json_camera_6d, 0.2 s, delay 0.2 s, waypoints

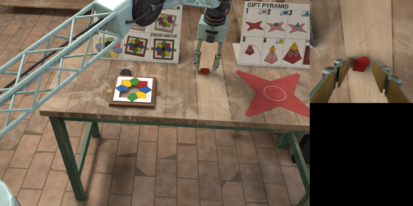R 240 -173 1420, -3 71 70, 96 21 -17, 62. Base. Camera 909, 3 -71 -70
{"arm": {"position": [0.240, -0.173, 1.420], "rotation": [0.269, -0.671, 0.691, 0.963, 0.208, -0.172], "gripper": 0.062}, "base": [0.000, 0.000, 0.000]}

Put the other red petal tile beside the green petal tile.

{"arm": {"position": [0.240, -0.170, 1.423], "rotation": [0.270, -0.677, 0.684, 0.963, 0.209, -0.173], "gripper": 0.062}, "base": [0.000, 0.000, 0.000]}
